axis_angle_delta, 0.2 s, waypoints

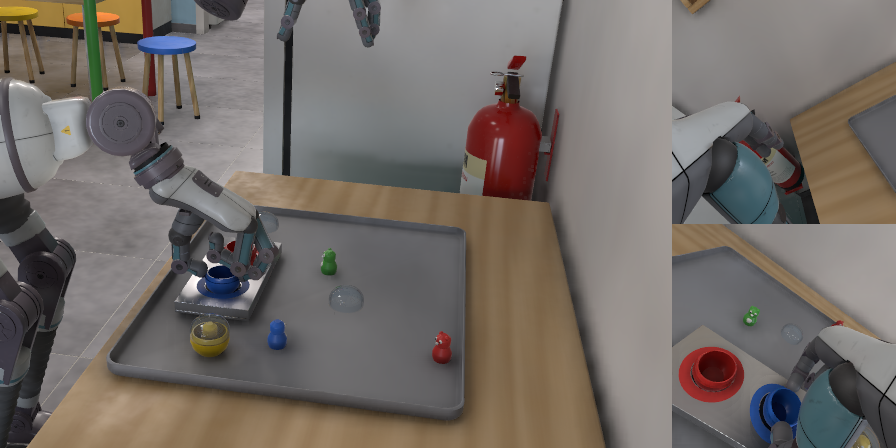R 551 -450 796, -1 0 -100, 100 -9 -1, 24, tips 25 27 133, 25 88 135, 9 56 78. L 661 -34 1048, 0 0 -100, -100 0 0, 119, tips 21 14 152, 30 -130 154, 6 -130 154. Camera 719 -1364 1324, -2 90 -43, 100 4 5

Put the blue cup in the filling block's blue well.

right position: 0.0 0.0 -0.6; rotation: -0.09 -0.99 0.09 0.1; gripper: 0.9; thumb: 0.0 0.2 0.0; index: 0.0 -0.2 0.0; middle: 0.0 0.0 0.0
left position: 0.0 0.0 0.0
